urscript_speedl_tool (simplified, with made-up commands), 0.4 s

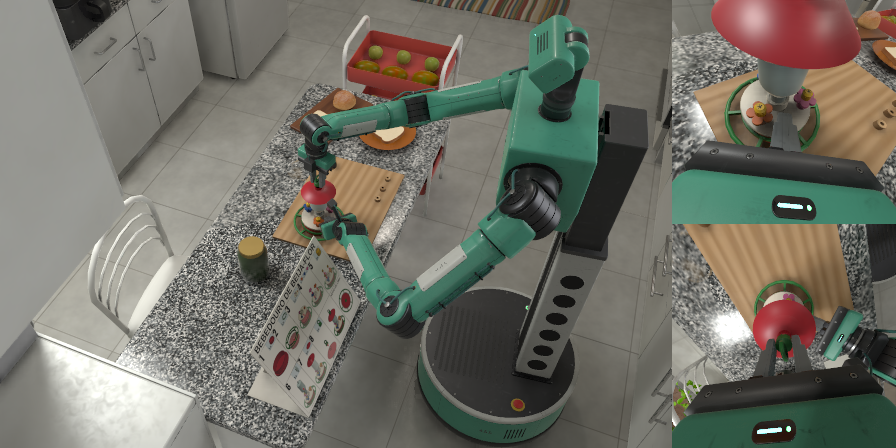R -77 1435 1438, 0 100 1, 80 1 -60, 23. L -48 1585 1408, -35 55 76, 90 0 43, 0. Base. Camera 1647, -1 75 66, 100 1 0

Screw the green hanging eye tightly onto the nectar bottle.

right: speedl(in_tool([0.000, 0.000, 0.005, -0.01, 0.00, -0.32]), a=5)
right: rq_move(171)
left: speedl(in_tool([0.000, 0.000, 0.000, 0.00, 0.00, 0.00]), a=5)
left: rq_move(254)
set_base([0.000, 0.000, 0.000])
